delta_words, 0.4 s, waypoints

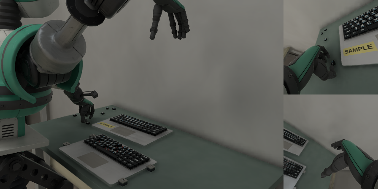R 76 46 890, 0 100 0, 72 0 69, 96, tips 15 -12 123, 21 106 124, 4 106 125, -13 107 122, -28 104 102. L -253 486 1261, 1 100 2, -30 2 -96, 17, tips 17 -24 106, 17 -69 108, 6 -44 74, -10 -40 66, -21 -39 59. Base. Camera 500, 1 26 96, 100 -2 0

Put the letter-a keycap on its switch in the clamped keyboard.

R right 1 L left 2 down 7 away 1 tipaway 0 close 1t500500500i500500499m500500500l500500499 B500500500
